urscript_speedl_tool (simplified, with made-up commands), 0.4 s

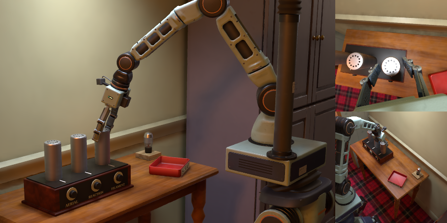R -230 464 1821, -35 93 12, 31 -1 95, 76. Base. Camera 666, 0 21 98, 100 -1 0

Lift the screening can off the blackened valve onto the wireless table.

speedl(in_tool([-0.012, 0.002, 0.032, 0.00, 0.00, 0.00]), a=5)
rq_move(136)
set_base([0.000, 0.000, 0.000])
